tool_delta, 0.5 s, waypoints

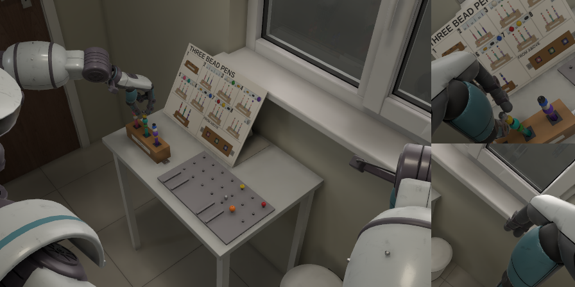R 345 648 507, -1 100 -1, 64 1 77, 119, tips 21 -14 152, 30 130 154, 6 130 155. L -251 933 1208, 3 100 3, -80 4 -59, 2, tips 13 -42 153, 31 -72 155, 9 -56 87. Base. Camera 1823, 0 67 74, 100 0 0

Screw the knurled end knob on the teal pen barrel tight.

R500500500 L500500500500500500498t509488497i495512497m500500500 B500500500
